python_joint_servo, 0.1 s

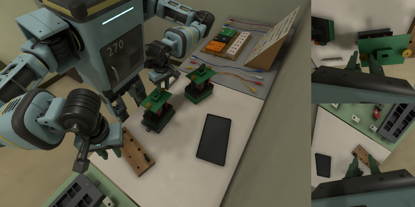R joints 81 71 -66 112 88 -100 85, 387 -391 278, 0 0 -100, -72 -69 0, 30. L joints 81 15 -89 116 75 -94 81, 292 0 176, 0 0 -100, -34 -94 0, 31. Torso joints 519. Base. Camera 652 -450 731, -45 48 -75, 80 60 -10
right.servo_j([1.406, 1.247, -1.151, 1.953, 1.539, -1.740, 1.489])
right.gripper.move(0.030)
left.servo_j([1.412, 0.256, -1.550, 2.024, 1.301, -1.646, 1.412])
left.gripper.move(0.031)
torso.move(0.519)
base.move(0.000, 0.000, 0.000)

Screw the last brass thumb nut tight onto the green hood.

right.servo_j([1.405, 1.245, -1.152, 1.952, 1.538, -1.740, 1.489])
left.servo_j([1.423, 0.257, -1.562, 2.024, 1.308, -1.632, 1.366])
left.gripper.move(0.012)
